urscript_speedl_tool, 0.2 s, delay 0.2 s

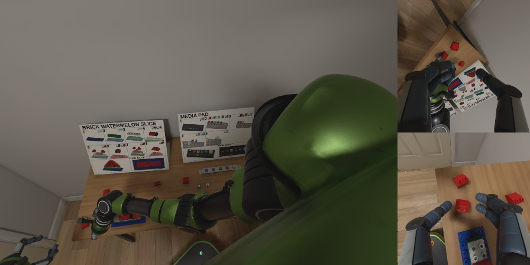R -471 902 176, -60 78 15, 0 -20 98, 44, tips 0 -31 145, 12 30 146, -12 30 147. L -559 770 76, -2 77 64, -73 -45 51, 45, tips 0 32 145, 12 -30 147, -12 -31 147. Base. Camera 1815, 0 79 61, 100 0 0

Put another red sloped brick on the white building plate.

speedl(in_tool([-0.025, -0.009, 0.041, 0.00, 0.00, 0.00]), a=5) # right
rq_move(166) # right
set_thumb([0.000, 0.000, 0.000]) # right
set_index([0.000, 0.000, 0.000]) # right
set_middle([0.000, 0.000, 0.000]) # right
speedl(in_tool([0.000, 0.000, 0.000, 0.00, 0.00, 0.00]), a=5) # left
rq_move(164) # left
set_thumb([0.000, 0.000, 0.000]) # left
set_index([0.000, 0.000, 0.000]) # left
set_middle([0.000, 0.000, 0.000]) # left
set_base([0.000, 0.000, 0.00])
